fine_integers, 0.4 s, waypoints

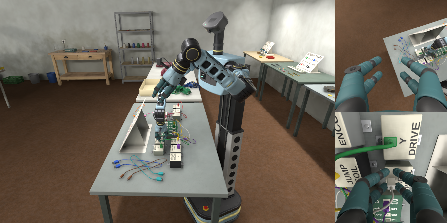R 419 -93 68, -6 -9 -99, 90 -43 -2, 5, tips 19 -11 131, 19 11 131, -19 15 132, -19 -15 132. L 575 362 593, 39 -40 -83, -71 -70 0, 40, tips 19 28 131, 19 -28 131, -19 -28 131, -19 28 131. Base. Camera 843 1105 888, -33 -84 -43, -93 38 -2
41854,-9273,6830,26111,16567,-1615,536,1857,-1086,13092,1857,1070,13120,-1857,1458,13208,-1857,-1469,13224,57462,36180,59329,25909,-10802,7871,4025,1857,2833,13129,1857,-2812,13144,-1857,-2790,13103,-1857,2789,13077,0,0,0

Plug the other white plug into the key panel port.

41887,-9110,6482,26084,16623,-1469,3923,1857,-2786,13092,1857,2770,13120,-1857,-328,11754,-1857,322,11766,57470,36223,59295,25862,-10814,7803,4028,1857,2833,13126,1857,-2815,13139,-1857,-2780,13142,-1857,2764,13099,49,6,10
